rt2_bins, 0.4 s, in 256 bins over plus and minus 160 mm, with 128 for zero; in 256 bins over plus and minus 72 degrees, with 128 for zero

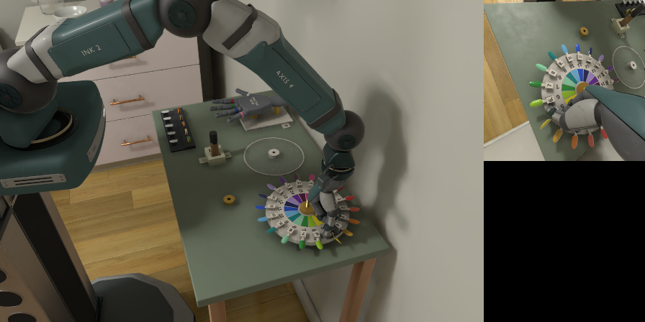R 638 -147 838, 32 -51 -80, -43 67 -60, 0, tips 46 49 117, 20 46 121, 5 33 82. Base. Camera 373 -697 1517, 9 76 -64, 99 -13 -2

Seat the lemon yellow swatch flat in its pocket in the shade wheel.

0 128 128 129 128 128 128 255 128 128 128 128 128 128 128 128 128 128 128 128
